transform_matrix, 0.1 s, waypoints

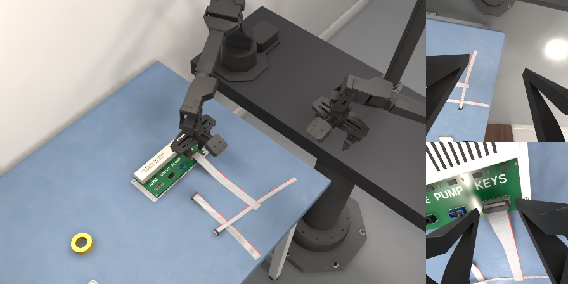R 489 -281 36, -1 1 -100, -100 0 1, 45. L 288 44 197, 2 4 -100, 9 99 4, 66. Camera 1034 296 1217, -42 -39 -82, -67 74 0
right matrix: 0.003 -1.000 -0.008 0.489 -1.000 -0.003 0.011 -0.281 -0.011 0.008 -1.000 0.036; gripper: 0.045
left matrix: -0.996 0.092 0.015 0.288 0.093 0.995 0.040 0.044 -0.012 0.042 -0.999 0.197; gripper: 0.066

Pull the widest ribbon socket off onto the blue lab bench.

right matrix: 0.006 -1.000 -0.002 0.489 -1.000 -0.006 0.012 -0.282 -0.012 0.002 -1.000 0.035
left matrix: -0.996 0.092 0.016 0.288 0.093 0.995 0.040 0.044 -0.012 0.042 -0.999 0.196
